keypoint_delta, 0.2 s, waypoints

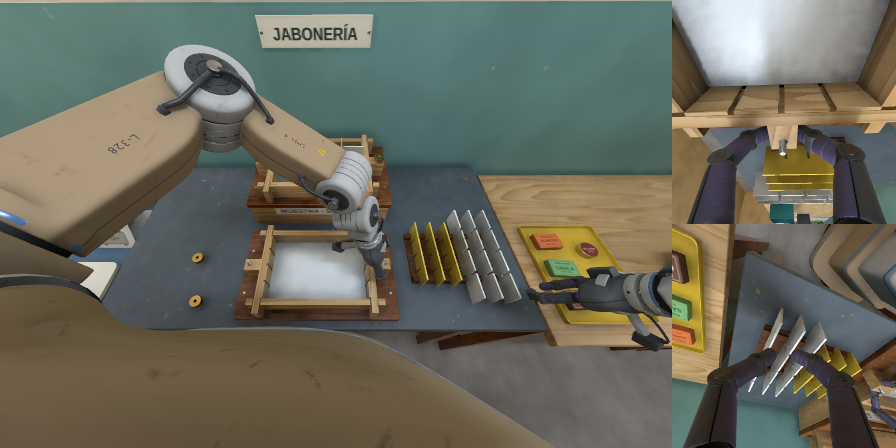R 430 472 140, -12 94 32, -94 0 -35, 16, tips 0 -16 146, 0 16 147. L 117 542 226, 35 94 -1, 0 1 100, 23, tips 0 19 145, 0 -20 146. Base. Head 15 57. Camera 604, 0 84 54, 100 0 0

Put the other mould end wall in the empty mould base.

R500500500496500499504500502t500500500i500500500 L502501499494502487494503516t500475488i500536481
